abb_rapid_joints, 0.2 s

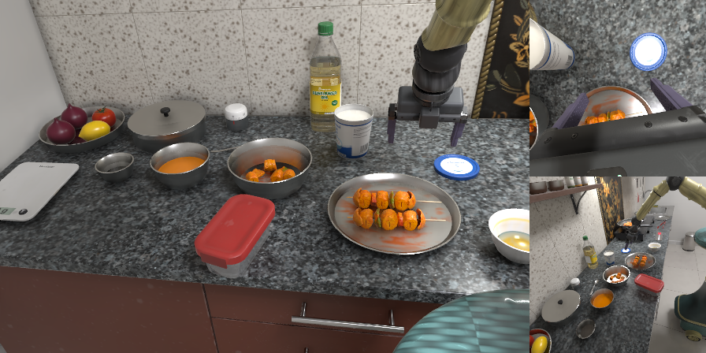R joints -12 52 -3 89 -7 20 20, 682 93 116, 34 -2 -94, -6 -100 0, 110. Torso joints 823. Camera -146 234 583, 81 19 -56, 18 -98 -8
MoveAbsJ [-12.1,51.9,-3.2,89.0,-6.8,19.9,19.9], vmax, fine, tool0;
g_MoveTo 110.0;
Set_torso [823.3];

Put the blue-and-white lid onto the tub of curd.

MoveAbsJ [-5.7,54.4,-0.4,85.8,-8.4,17.2,14.3], vmax, fine, tool0;
